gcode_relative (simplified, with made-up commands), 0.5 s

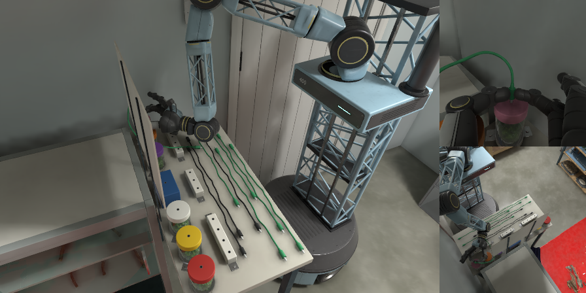R 717 -339 969, 68 -73 1, -73 -68 1, 5, tips 0 -16 158, 30 95 176, 0 12 161, -30 95 177. Camera 910 665 1678, -36 -65 -67, -88 47 1

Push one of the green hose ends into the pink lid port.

G91 G1 X-0.9 Y0.5 Z-11.7 A0.0 B0.0 C0.0 S0.0
